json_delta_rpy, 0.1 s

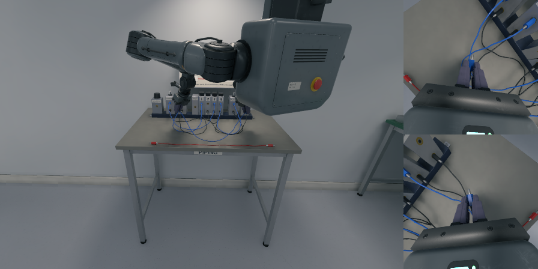R 384 -155 132, 21 -45 -87, -90 -43 0, 13. L 549 236 133, 48 16 -86, 32 -95 0, 12. Base. Camera -524 539 504, 82 -36 -44, -39 -92 2

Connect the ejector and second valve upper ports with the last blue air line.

{"right": {"position": {"x": 13.2, "y": -11.2, "z": 3.0}, "rotation": {"roll": 0.0, "pitch": 0.2, "yaw": 4.5}, "grip": 0.00}, "left": {"position": {"x": 6.1, "y": -29.1, "z": 3.3}, "rotation": {"roll": 0.1, "pitch": 0.1, "yaw": -4.5}, "grip": 0.00}}
